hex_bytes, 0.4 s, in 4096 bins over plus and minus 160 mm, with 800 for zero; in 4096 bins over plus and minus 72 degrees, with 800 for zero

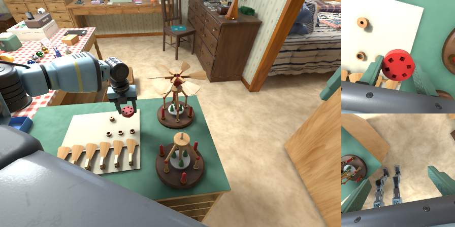R 383 208 239, 0 100 0, 93 0 -38, 110. L -195 502 511, 0 100 1, 99 0 13, 56. Base. Camera 616, 0 71 70, 100 0 0

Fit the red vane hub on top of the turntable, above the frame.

80080080080080080000065E9724017FC7FE85C942800800800
